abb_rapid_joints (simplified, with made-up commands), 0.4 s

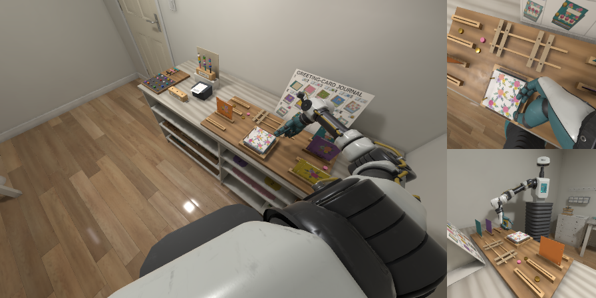R joints 1 62 80 84 -72 66, 400 -506 139, 11 82 -56, 36 -56 -75, 26, tips 15 27 125, 24 67 126, 7 67 125, -10 40 66, -22 39 60. Torso joints 441. Base. Head -25 55. Camera 56 -37 733, 52 -24 -82, -42 -91 0
MoveAbsJ [1.3,62.2,79.7,84.5,-72.1,66.4], v10, fine, tool0;
g_MoveTo 25.5;
Set_thumb [14.8,26.9,124.5];
Set_index [24.2,67.4,125.6];
Set_middle [6.8,67.4,125.0];
Set_ring [-9.8,40.2,66.1];
Set_little [-21.6,39.0,59.8];
Set_torso [441.2];
Set_base [0.0,0.0,0.0];
Set_head [-25.1,55.0];

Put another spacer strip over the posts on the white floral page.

MoveAbsJ [9.7,57.0,74.3,80.1,-69.9,25.0], v100, fine, tool0;
g_MoveTo 25.1;
Set_thumb [14.8,27.2,124.5];
Set_index [24.2,67.2,125.6];
Set_middle [6.8,67.3,125.0];
Set_ring [-9.9,40.5,65.6];
Set_little [-21.0,39.1,59.7];
Set_base [0.1,-0.1,0.0];
